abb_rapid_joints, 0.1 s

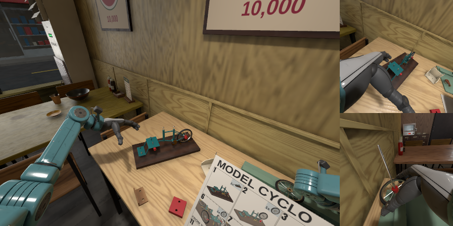R joints 92 55 -128 85 51 -91 -156, 460 -573 69, 43 -56 -71, -79 -62 2, 92, tips 15 -9 124, 21 103 125, 4 95 126. L joints 57 23 -10 59 71 -82 19, 629 211 190, -25 -79 -56, -96 11 26, 96, tips 15 36 107, 21 -130 107, 4 -131 109. Torso joints 284. Base. Head 5 31. Camera 167 8 601, 85 7 -52, 8 -100 0
T_ROB_R: MoveAbsJ [92.4,54.6,-127.7,84.7,51.0,-91.0,-156.0], vmax, fine, tool0;
T_ROB_R: g_MoveTo 92.5;
T_ROB_R: Set_thumb [14.7,-8.7,124.0];
T_ROB_R: Set_index [21.0,102.6,125.2];
T_ROB_R: Set_middle [3.7,94.9,125.8];
T_ROB_L: MoveAbsJ [57.5,23.3,-10.2,58.7,70.9,-81.7,18.8], vmax, fine, tool0;
T_ROB_L: g_MoveTo 96.0;
T_ROB_L: Set_thumb [15.4,36.1,106.6];
T_ROB_L: Set_index [20.8,-129.9,107.0];
T_ROB_L: Set_middle [3.6,-130.6,108.5];
Set_torso [283.6];
Set_base [0.0,0.0,0.0];
Set_head [4.8,31.5];

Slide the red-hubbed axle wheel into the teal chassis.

T_ROB_R: MoveAbsJ [93.5,55.5,-126.8,86.3,51.8,-91.4,-156.0], vmax, fine, tool0;
T_ROB_R: g_MoveTo 77.0;
T_ROB_R: Set_thumb [15.6,11.4,127.9];
T_ROB_R: Set_index [19.0,88.7,128.4];
T_ROB_R: Set_middle [4.7,94.0,125.8];
T_ROB_L: MoveAbsJ [56.5,23.5,-10.2,61.8,70.6,-82.1,21.6], vmax, fine, tool0;
T_ROB_L: Set_thumb [14.7,35.9,107.2];
T_ROB_L: Set_index [20.8,-128.9,108.0];
T_ROB_L: Set_middle [3.6,-128.6,109.5];
Set_base [0.1,0.2,0.0];
